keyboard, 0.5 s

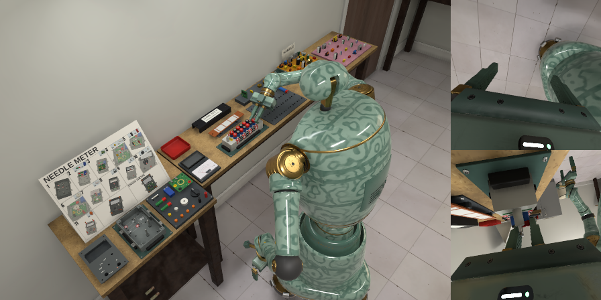R 59 1107 1277, -49 51 -71, 82 -1 -58, 17. L 68 1486 714, 0 100 0, 70 0 71, 110. Base. Camera 1983, -5 71 70, 100 7 0

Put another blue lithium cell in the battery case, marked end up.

R> z15
